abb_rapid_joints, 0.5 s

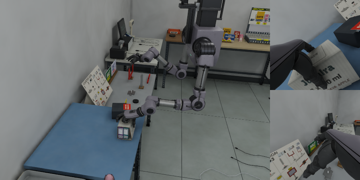R joints 2 -4 129 135 78 -100, 520 -282 1100, 70 -10 -71, 10 -97 23, 96, tips 15 -12 123, 26 105 124, 5 106 125, -16 106 122, -40 102 103. L joints -2 12 97 22 -41 -11, 530 316 900, 31 -5 -95, -94 15 -31, 96, tips 15 14 122, 26 -104 125, 5 -103 126, -11 -40 66, -27 -38 60. Torso joints 577. Base. Camera 505 1656 1865, -2 -88 -47, -100 1 3
T_ROB_R: MoveAbsJ [1.8,-3.5,129.0,135.3,77.8,-99.8], vmax, fine, tool0;
T_ROB_R: g_MoveTo 96.0;
T_ROB_R: Set_thumb [15.0,-12.1,123.1];
T_ROB_R: Set_index [25.9,105.4,124.4];
T_ROB_R: Set_middle [5.0,106.3,125.3];
T_ROB_R: Set_ring [-16.1,106.2,121.7];
T_ROB_R: Set_little [-39.7,102.0,103.2];
T_ROB_L: MoveAbsJ [-1.7,12.2,97.4,21.6,-40.9,-11.5], vmax, fine, tool0;
T_ROB_L: g_MoveTo 96.0;
T_ROB_L: Set_thumb [15.3,14.3,122.2];
T_ROB_L: Set_index [25.8,-104.0,124.9];
T_ROB_L: Set_middle [5.0,-103.3,125.5];
T_ROB_L: Set_ring [-11.3,-40.1,66.3];
T_ROB_L: Set_little [-27.1,-37.7,59.6];
Set_torso [576.7];
Set_base [0.0,0.0,0.0];

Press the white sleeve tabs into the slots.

T_ROB_R: MoveAbsJ [1.8,-3.5,129.0,135.3,77.9,-99.8], vmax, fine, tool0;
T_ROB_R: Set_ring [-16.1,106.2,121.8];
T_ROB_L: MoveAbsJ [-1.8,12.1,97.3,21.6,-40.7,-11.6], vmax, fine, tool0;
T_ROB_L: g_MoveTo 86.0;
T_ROB_L: Set_thumb [15.5,12.1,122.7];
T_ROB_L: Set_index [25.9,-106.1,124.5];
T_ROB_L: Set_middle [5.0,-94.1,125.5];
T_ROB_L: Set_ring [-11.4,-40.3,67.1];
T_ROB_L: Set_little [-27.3,-37.7,59.7];
Set_base [-0.1,0.0,0.0];
